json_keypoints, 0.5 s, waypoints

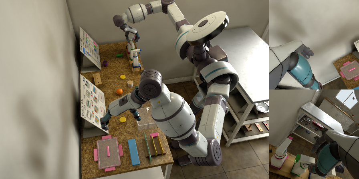R 397 -698 247, 1 1 -100, -100 10 -1, 38, tips 21 28 153, 33 87 154, 9 87 154. L 664 447 634, 0 0 -100, -100 0 0, 119, tips 21 14 152, 30 -130 154, 6 -130 154. Base. Camera 702 981 1398, -12 -67 -73, -98 21 -3
{"right": {"points": [395.7, -698.9, 367.3, 425.9, -700.8, 247.5, 367.8, -695.2, 247.0], "thumb": [21.2, 28.1, 153.0], "index": [33.4, 87.0, 154.3], "middle": [9.3, 86.9, 154.2]}, "left": {"points": [664.3, 446.9, 753.7, 594.6, 447.2, 633.9, 733.6, 447.1, 633.6], "thumb": [21.4, 13.5, 151.9], "index": [29.9, -129.6, 153.6], "middle": [5.8, -130.1, 154.5]}, "base": [0.0, 0.0, 0.000]}

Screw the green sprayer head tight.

{"right": {"points": [395.5, -696.8, 338.0, 424.7, -692.7, 218.2, 367.3, -701.3, 217.9], "thumb": [21.3, 28.2, 153.0], "middle": [9.3, 87.3, 153.8]}, "left": {"points": [663.8, 446.9, 753.7, 594.3, 446.9, 633.7, 733.3, 446.9, 633.7]}, "base": [-0.3, -0.2, 0.000]}
